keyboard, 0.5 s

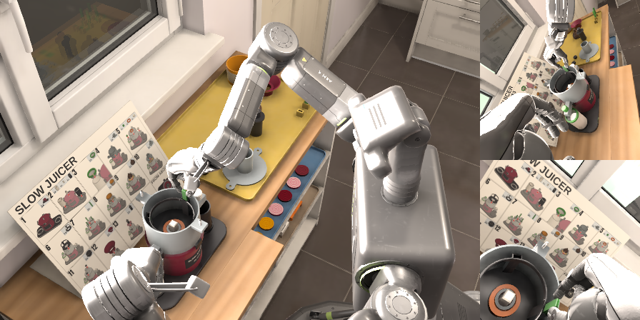R -127 944 767, -3 100 1, -85 -3 52, 2, tips 15 35 124, 16 61 126, 7 44 65, -10 42 58, -22 41 53. L -145 804 428, 0 100 1, 7 1 -100, 32, tips 15 -23 124, 24 -70 125, 6 -70 125, -10 -40 66, -22 -39 59. Base. Camera 1957, 0 74 68, 100 0 0

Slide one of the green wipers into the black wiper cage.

R> d1 r15 w8 z8 thumb 0 -5 1 index -1 1 0
